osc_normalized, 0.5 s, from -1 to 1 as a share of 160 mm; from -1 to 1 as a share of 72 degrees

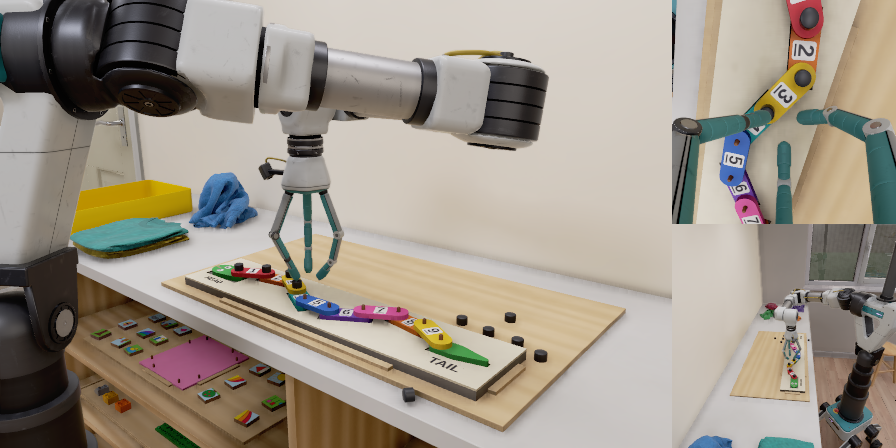R 376 -276 66, -1 1 -100, 67 -75 -1, 32, tips 0 -23 200, 20 11 199, -20 11 200. Base. Camera -555 -499 409, 95 17 -26, 17 -98 -2

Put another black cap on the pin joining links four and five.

[-0.052, -0.391, 0.124, 0.002, 0.001, -0.063, 0.63, 0.000, 0.021, -0.010, 0.000, 0.000, 0.000, 0.000, 0.000, 0.000, 0.000, 0.000, 0.000]
